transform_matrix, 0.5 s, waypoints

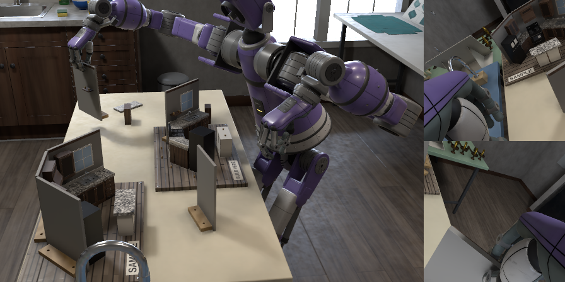R 463 -494 264, 0 0 -100, 97 24 0, 1, tips 16 37 124, 24 54 125, 5 53 125, -10 38 59. L 346 424 287, 0 0 -100, -99 17 0, 21, tips 15 -29 124, 24 -65 125, 6 -64 125, -10 -40 66. Base. Camera 1062 1201 831, -51 -74 -44, -83 56 1
right matrix: -0.235 0.972 0.003 0.463 0.972 0.235 -0.002 -0.494 -0.002 0.003 -1.000 0.264; gripper: 0.001; thumb: 0.016 0.037 0.124; index: 0.024 0.054 0.125; middle: 0.005 0.053 0.125; ring: -0.010 0.038 0.059
left matrix: -0.170 -0.985 0.004 0.346 -0.985 0.170 -0.002 0.424 0.001 -0.004 -1.000 0.287; gripper: 0.021; thumb: 0.015 -0.029 0.124; index: 0.024 -0.065 0.125; middle: 0.006 -0.064 0.125; ring: -0.010 -0.040 0.066
base: 0.000 0.000 0.000

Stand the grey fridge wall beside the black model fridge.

right matrix: -0.699 0.715 0.005 0.486 0.715 0.699 0.002 -0.441 -0.002 0.005 -1.000 0.273; gripper: 0.000; thumb: 0.017 0.061 0.114; index: 0.021 0.043 0.120; middle: 0.005 0.041 0.119; ring: -0.010 0.037 0.059
left matrix: -0.170 -0.985 0.004 0.346 -0.985 0.170 -0.002 0.424 0.001 -0.005 -1.000 0.287
